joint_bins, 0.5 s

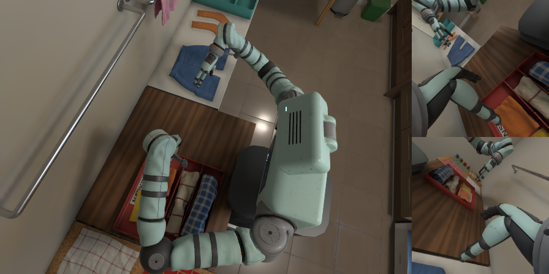R joints 29 57 17 109 139 -114 2, 442 -309 201, 9 21 -97, 34 91 22, 81, tips 13 -10 103, 18 89 104, 3 90 105. L joints 91 49 -55 106 132 -101 18, 443 50 221, 0 26 -97, 0 97 26, 81, tips 12 11 103, 18 -86 105, 3 -90 105. Torso joints 201. Base. Camera 315 278 1024, 4 -38 -92, -95 -31 8

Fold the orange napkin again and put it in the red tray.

124 130 133 133 130 129 129 255 128 128 128 128 128 128 128 128 128 129 130 128 134 128 129 132 255 128 128 128 128 128 128 128 128 128 128 89 128 128
